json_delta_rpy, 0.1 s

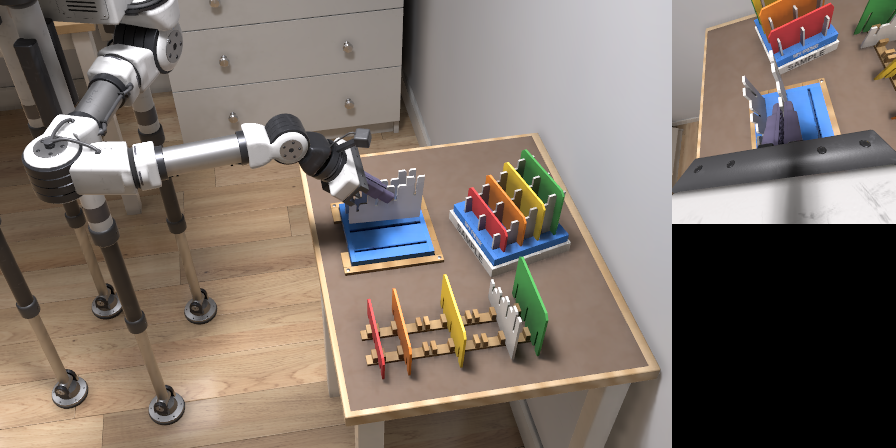R 709 -194 903, 70 22 -68, 31 -95 0, 3. Base. Camera 813 -1211 1881, -13 68 -72, 99 16 -3

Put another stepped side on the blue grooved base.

{"arm": {"position": {"x": -0.2, "y": 0.0, "z": -3.3}, "grip": 0.00}}
